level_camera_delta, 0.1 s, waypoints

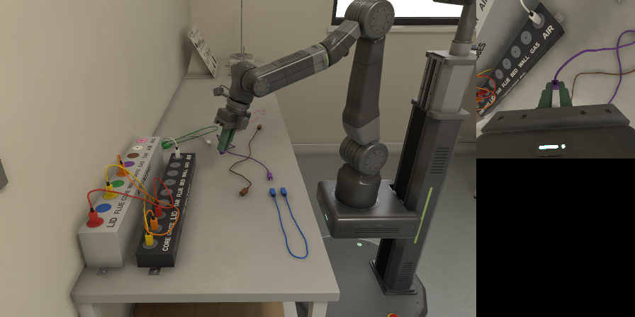R -46 464 962, -32 94 -8, 58 26 77, 13. Base. Camera 567, 0 46 89, 100 0 0

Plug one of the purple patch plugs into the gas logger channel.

R463500500517487515487 B500500500
